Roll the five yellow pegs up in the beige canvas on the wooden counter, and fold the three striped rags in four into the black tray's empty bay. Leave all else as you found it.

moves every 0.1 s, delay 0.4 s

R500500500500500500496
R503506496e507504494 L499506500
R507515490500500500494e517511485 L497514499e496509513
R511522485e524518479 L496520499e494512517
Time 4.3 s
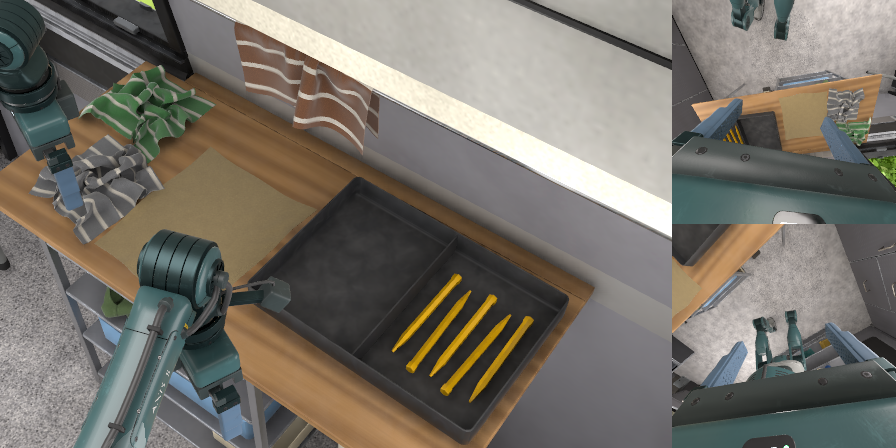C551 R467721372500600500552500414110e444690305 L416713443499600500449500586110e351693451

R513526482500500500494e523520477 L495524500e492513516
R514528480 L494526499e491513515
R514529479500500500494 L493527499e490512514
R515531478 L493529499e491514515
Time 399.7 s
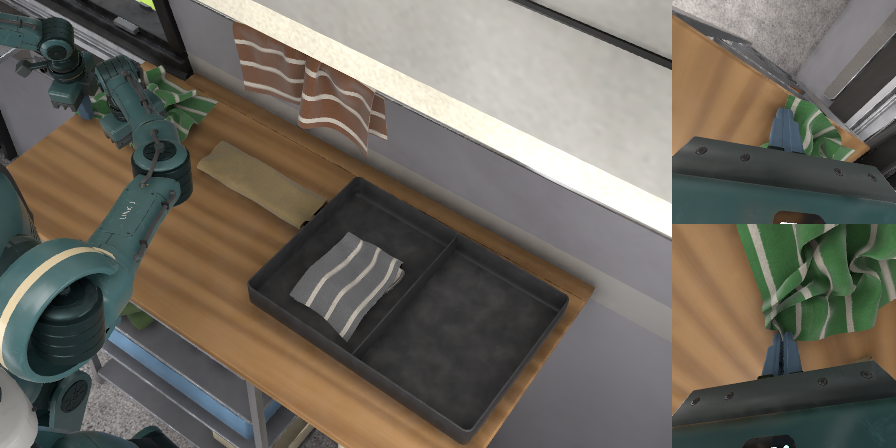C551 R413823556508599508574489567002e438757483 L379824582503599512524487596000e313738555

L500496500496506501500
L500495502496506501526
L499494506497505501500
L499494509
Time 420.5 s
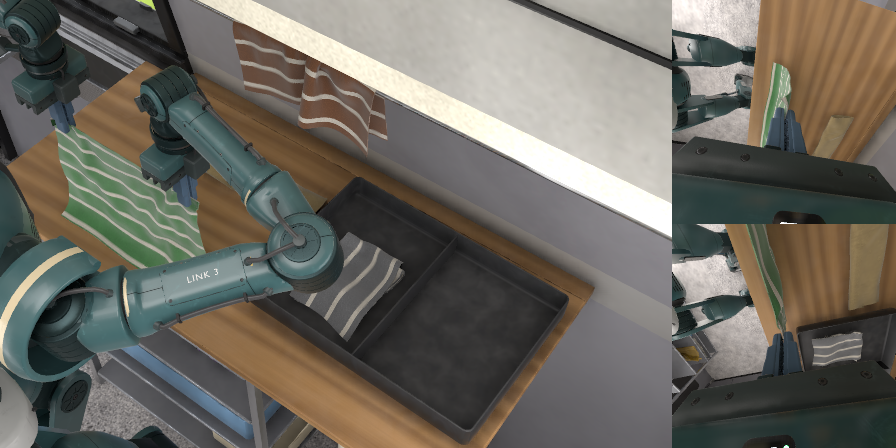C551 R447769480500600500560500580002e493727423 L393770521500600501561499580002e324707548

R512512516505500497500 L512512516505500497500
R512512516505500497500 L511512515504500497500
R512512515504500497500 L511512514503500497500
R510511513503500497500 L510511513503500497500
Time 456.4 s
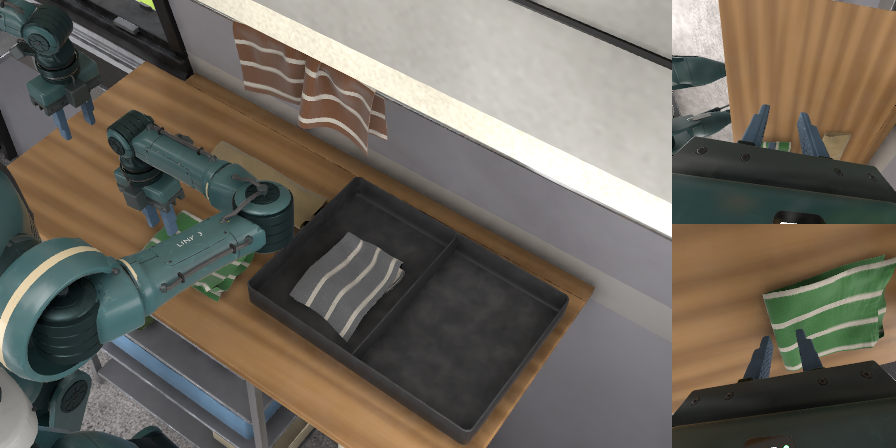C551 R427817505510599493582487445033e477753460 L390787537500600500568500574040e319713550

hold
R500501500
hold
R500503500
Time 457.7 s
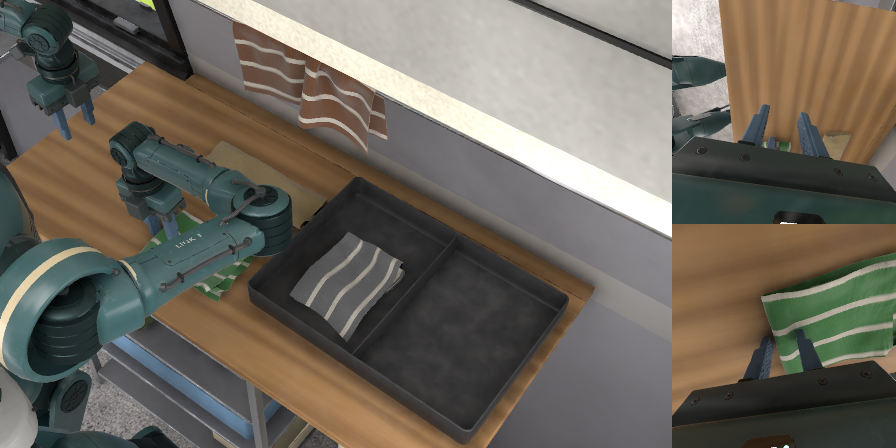C551 R427822505511599493583487445033e477756460 L390787536500600500568500574040e319713550

R503503499498500497490
R504502498498500496500
R505502497497501496492
R505503497497501495500
R504503498497500495495
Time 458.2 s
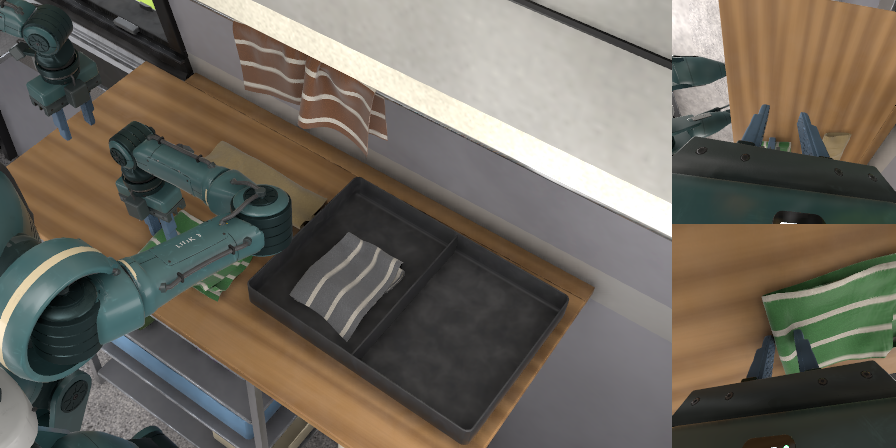C551 R427822505510599493583488446028e476756460 L390788537500600500568500574040e319713550

R504503498
R504502498499500499494
R505503497
R504502498499500499495
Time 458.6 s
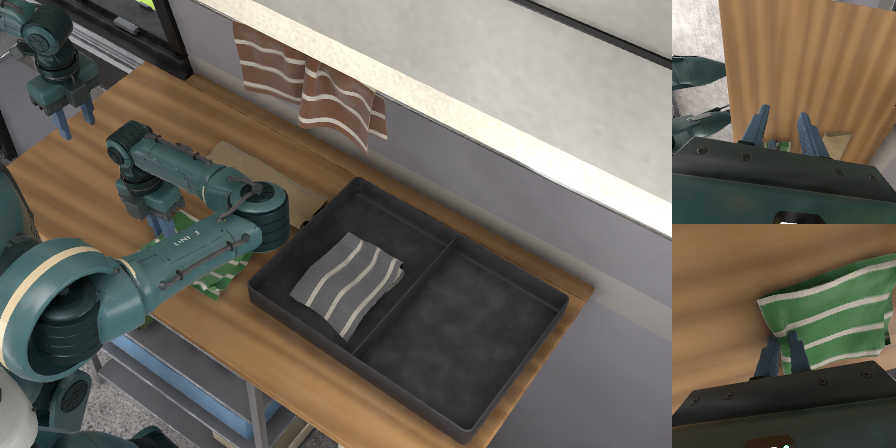C551 R428822505515598490582482446015e475755461 L390787536500600500568500574040e319713550

R504502498499500499495
R503502498500500499495
hold
hold
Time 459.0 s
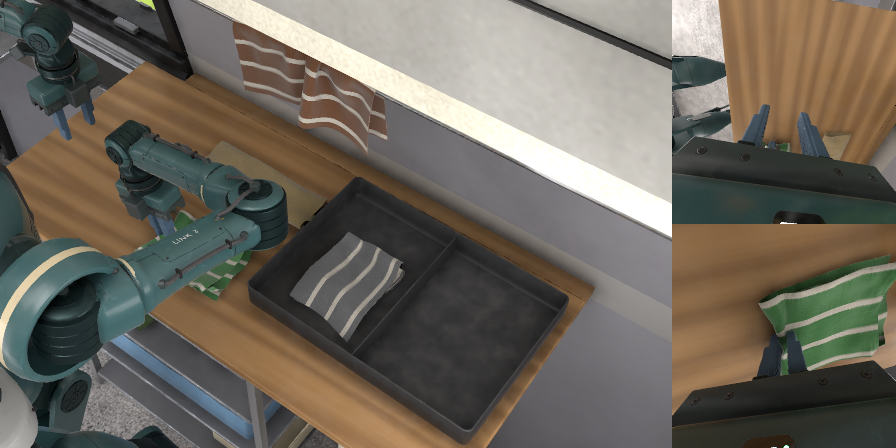C551 R428822504516598489582480446010e475755462 L390787536500600500568500574040e319713550

hold
hold
hold
R502494499500500501500
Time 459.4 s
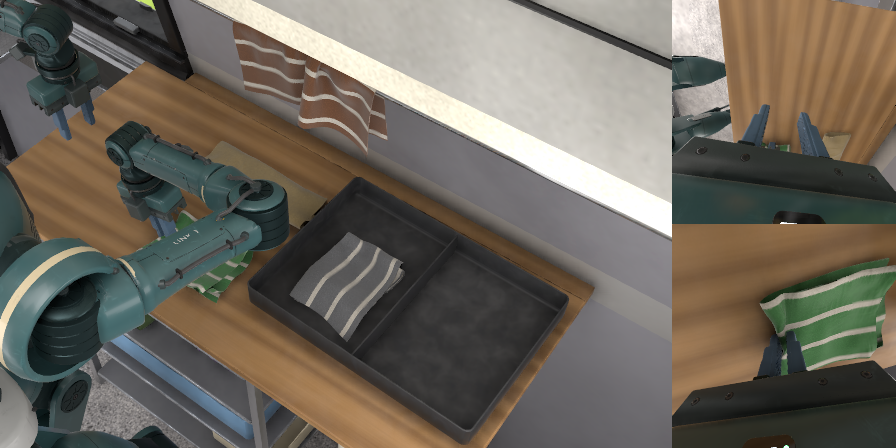C551 R429822504517598489582479446009e475755461 L390787537500600500568500574040e319713550

R503484498501500503500
R504477498502500504500
R505475497502499504500 L500500500
R506473496502498504500
R507470495502497504500
R509467493502497504500
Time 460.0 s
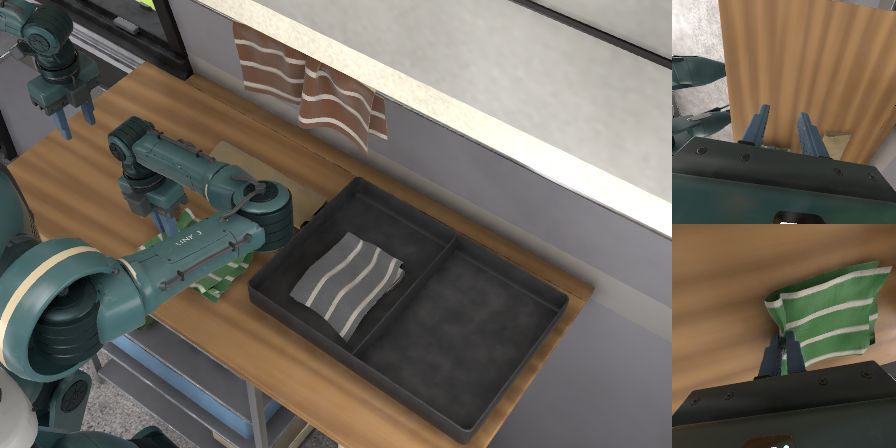C551 R430818503515598490582482446008e477754460 L390787537500600500568500574040e319713550

R510466493502497504500e514481481
R511466492502497504500
R512466492502497504500
R513468492502496504500
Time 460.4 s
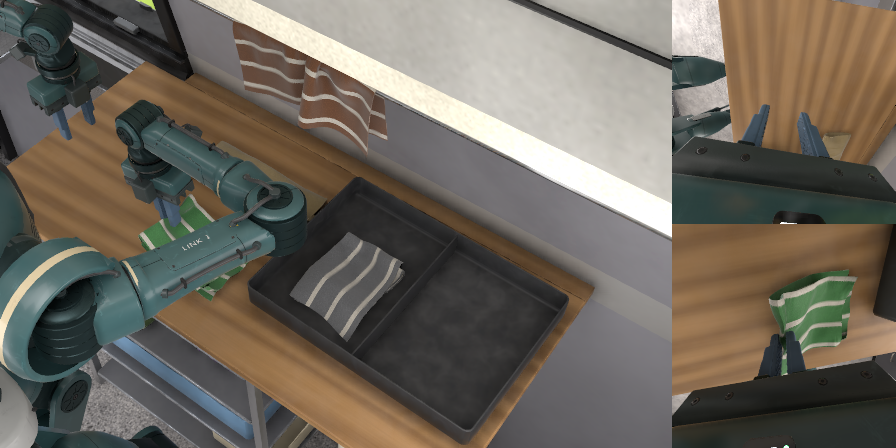C551 R432807502510599493584488448008e482748454 L390787537500600500568500574040e319713550

R513471492502494504500
R512473492501490502500
R512474492500487501500
R513475493500485500500
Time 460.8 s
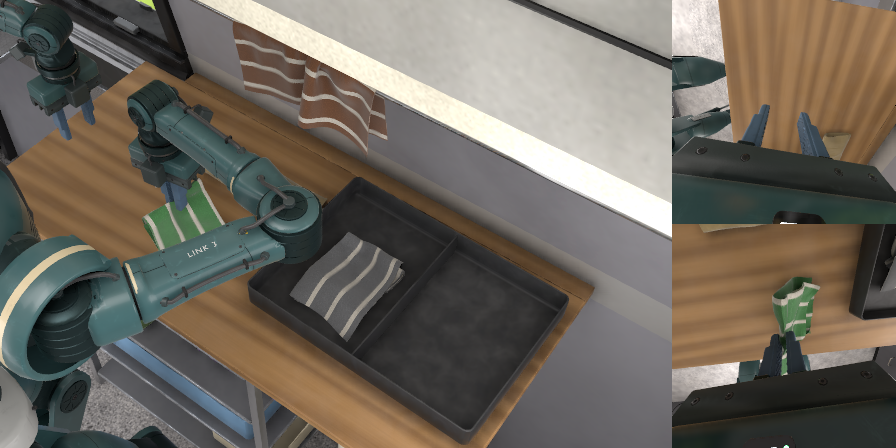C551 R438790498503600498588496452008e487741446 L390788537500600500568500574040e319713550

R513476493500485500500
R513478493500485500500
R513480493500485500500
R514484493500485500500e502488487
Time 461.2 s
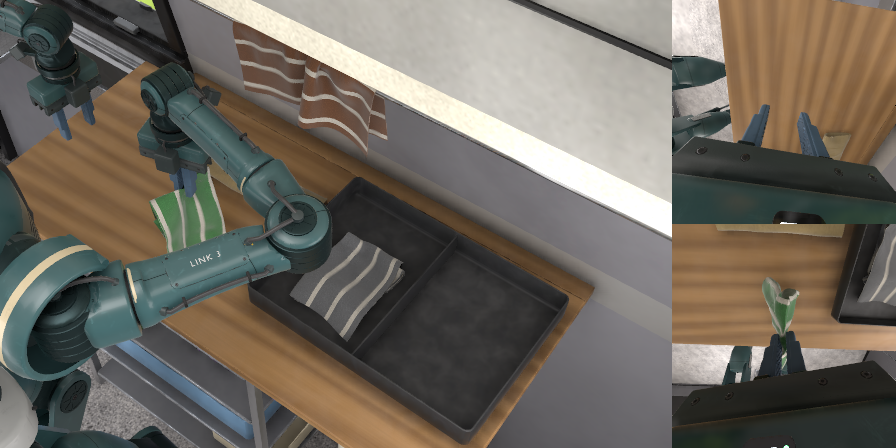C551 R443778494500600500594500467008e491737438 L390788537500600500568500574040e319713550

R515488492500484499500e502485484
R516492492500484499500e503492484
R517495491500484500500e504501485
R518498491500485500500e504504485
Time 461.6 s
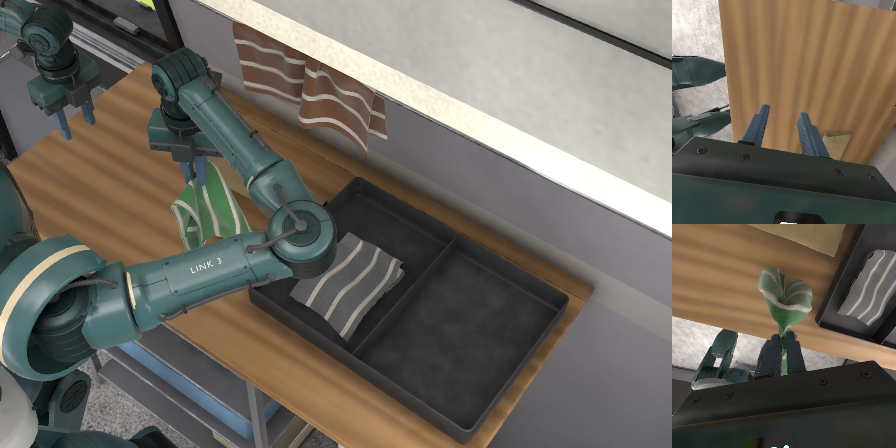C551 R448770491500600500599500487008e492733433 L390788537500600500568500574040e319713550

R518499491500485500500e503502485
R518499492500484500500
R519499491500485499500
R520499491500485499500e502499483
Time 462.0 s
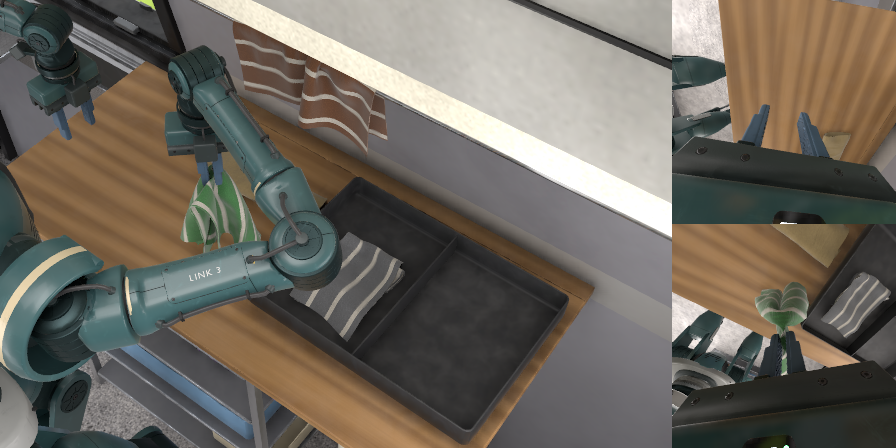C551 R455766488500600500599500511008e493730426 L390787537500600500568500574040e319713550

R520499491500485500500e501495482
R520499491500486500500e501498483
R521499490500486500500e501502484
R522499490500487500500
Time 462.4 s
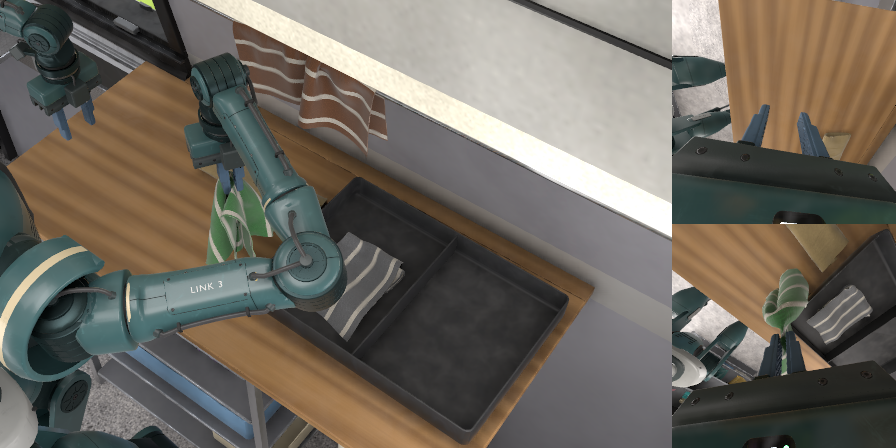C551 R464765483501600500593499537008e495732419 L390788537500600500568500574040e319713550

R522500490500487500500
R522500489500488499500
R522501489500489499500
R523504489500491500500
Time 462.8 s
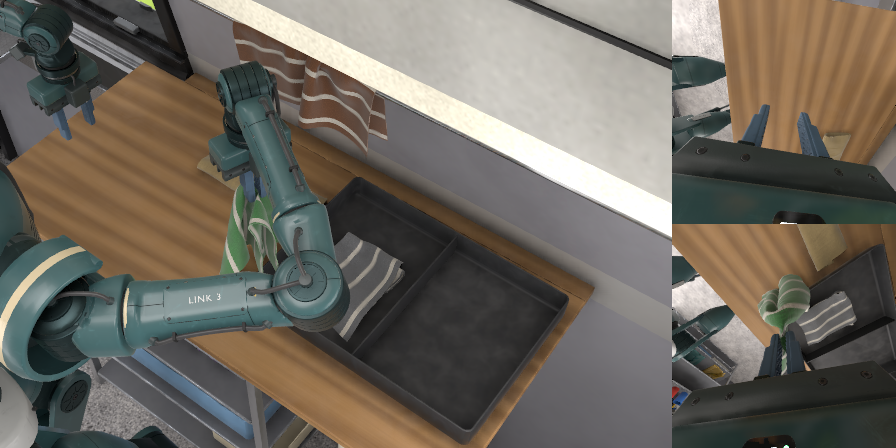C551 R473765479500600500583500556008e495731411 L390788537500600500568500574040e319713550

R524507488499492500500
R525508487500493499500
R524509487500493499500
R522509488500494500500
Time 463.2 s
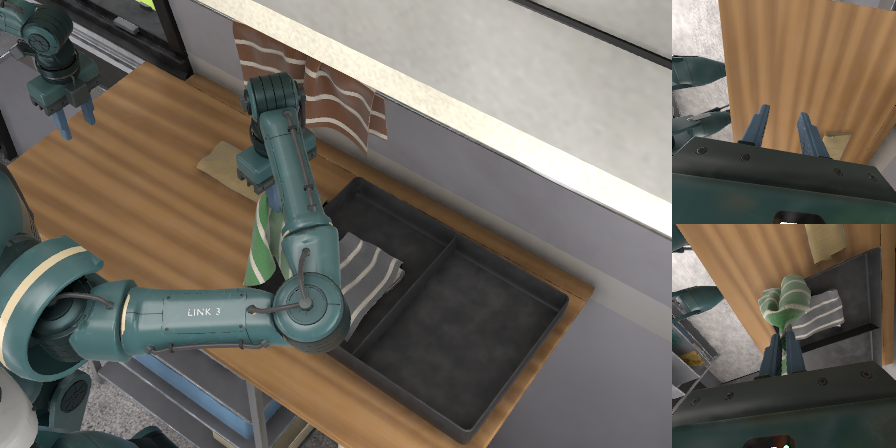C551 R483765474500600500572500570008e496733405 L390788537500600500568500574040e319713550

R519508490500495500500
R512504494
hold
hold
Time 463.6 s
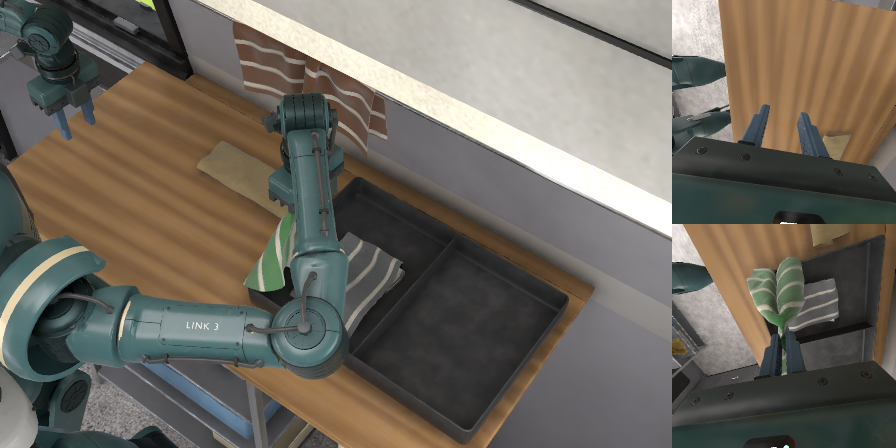C551 R493769469501600500564500577008e495736398 L390787537500600500568500574040e319713550

hold
hold
hold
hold
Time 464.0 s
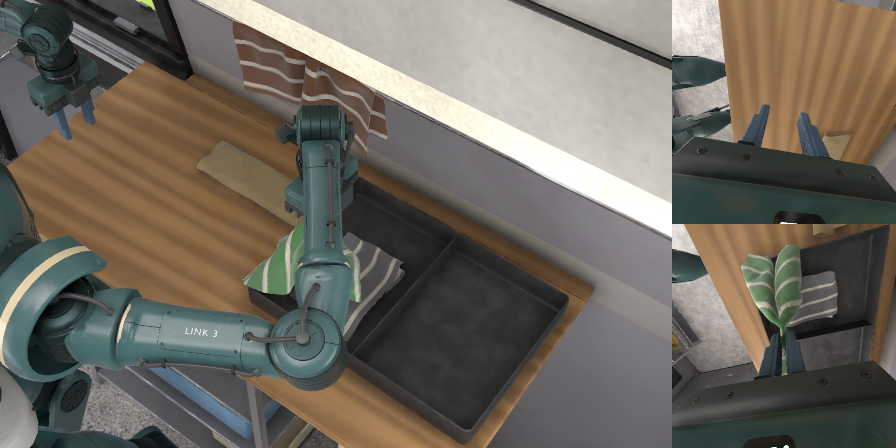C551 R498771467501600500561499579008e495737395 L390787537500600500568500574040e319713550

hold
hold
hold
hold
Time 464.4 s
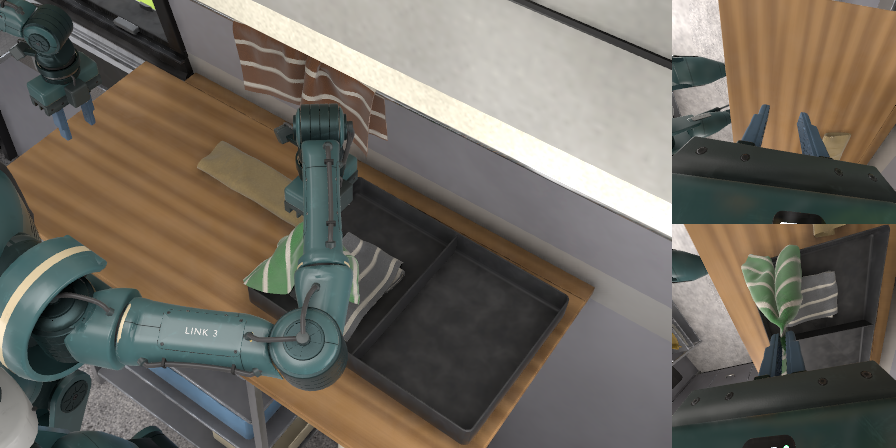C551 R497770467501600500561499579008e495737395 L390788537500600500568500574040e319713550

hold
hold
hold
hold
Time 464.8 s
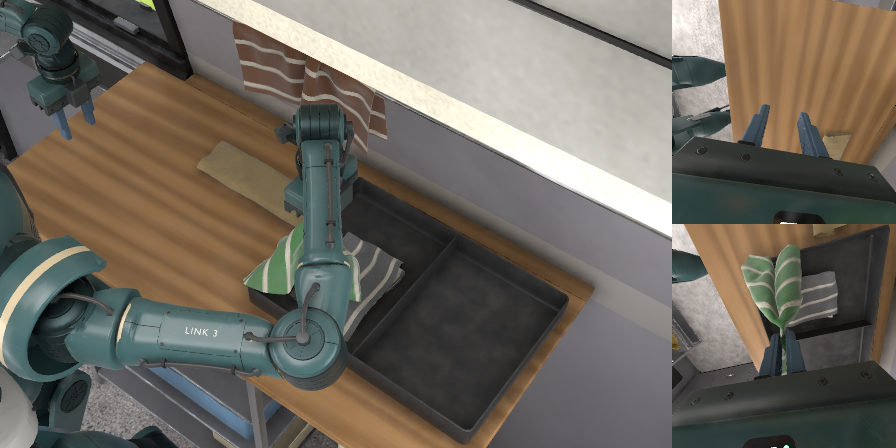C551 R497770467501600500561499579008e495737395 L390788537500600500568500574040e319713550

hold
hold
hold
hold
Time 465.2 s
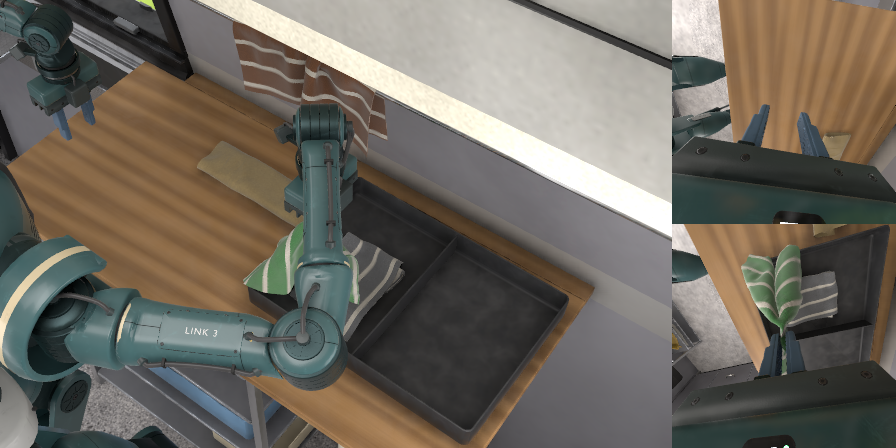C551 R497770467501600500561499579008e495737395 L390788537500600500568500574040e319713550

hold
hold
R496492500
R492483501500502501500
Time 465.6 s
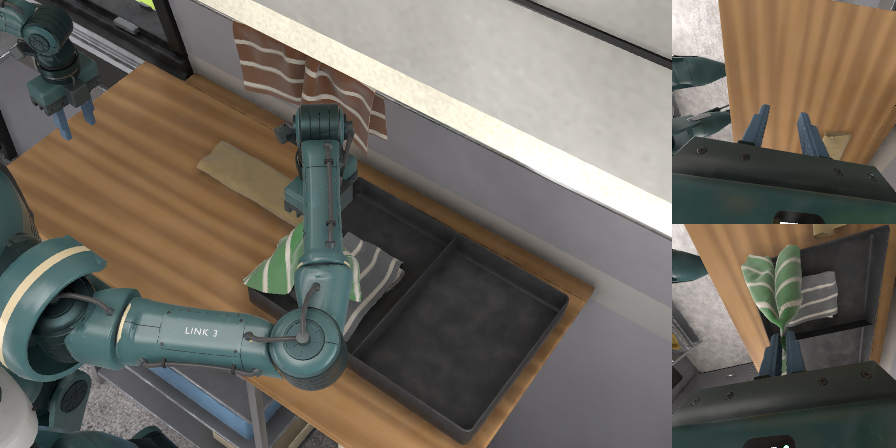C551 R497770467501600500561499579008e495737395 L390788537500600500568500574040e319713550

R488477502500503501500
R487475502500503500500e500488507
R486475503500503500500e499484506
R485477504500504501500e498481506
R484481505499506501500e498482508
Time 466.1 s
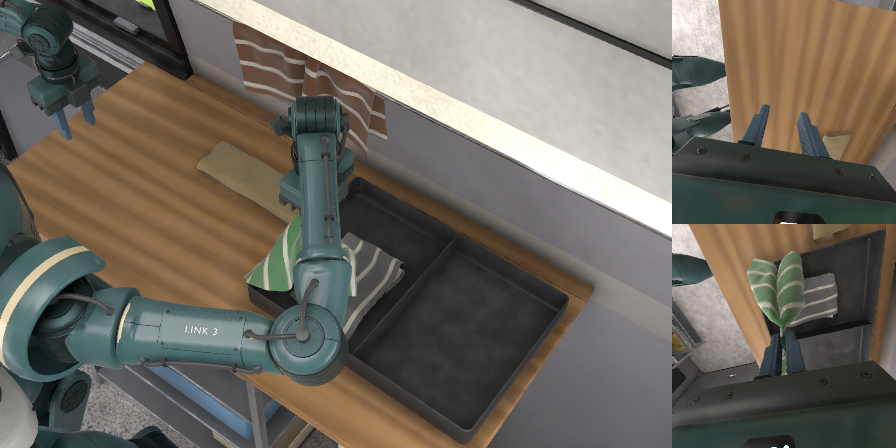C551 R495766467500600500563500578008e495736395 L390788537500600500568500574040e319713550

R483486507500508500500e498485508
R482490508500510500500e498487509
R482491509500512500500
R481491511500514500500
